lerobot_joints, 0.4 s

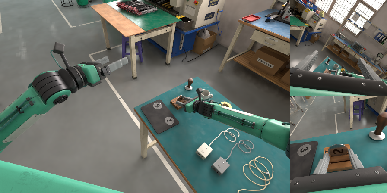R joints 62 25 -101 61 12 3 -117, 767 -76 39, 60 61 -51, 71 -70 0, 52. L joints 11 53 -10 140 35 -38 -129, 537 216 447, 85 -53 -7, -46 -80 39, 110. Torso joints 763. Camera 132 18 752, 65 14 -75, 21 -98 0
{"right_j1.pos": 61.6, "right_j2.pos": 25.1, "right_j3.pos": -100.6, "right_j4.pos": 61.4, "right_j5.pos": 11.6, "right_j6.pos": 2.5, "right_j7.pos": -117.1, "right_grip.pos": 48, "left_j1.pos": 11.4, "left_j2.pos": 53.1, "left_j3.pos": -10.0, "left_j4.pos": 139.9, "left_j5.pos": 35.3, "left_j6.pos": -37.9, "left_j7.pos": -129.4, "left_grip.pos": 100, "t1.pos": 763.5}

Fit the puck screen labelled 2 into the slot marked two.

{"right_j1.pos": 76.8, "right_j2.pos": 19.1, "right_j3.pos": -126.1, "right_j4.pos": 62.3, "right_j5.pos": 21.2, "right_j6.pos": 0.8, "right_j7.pos": -104.1, "right_grip.pos": 46, "left_j1.pos": 11.3, "left_j2.pos": 53.1, "left_j3.pos": -9.9, "left_j4.pos": 140.0, "left_j5.pos": 35.4, "left_j6.pos": -37.9, "left_j7.pos": -129.4, "left_grip.pos": 100, "t1.pos": 763.5}
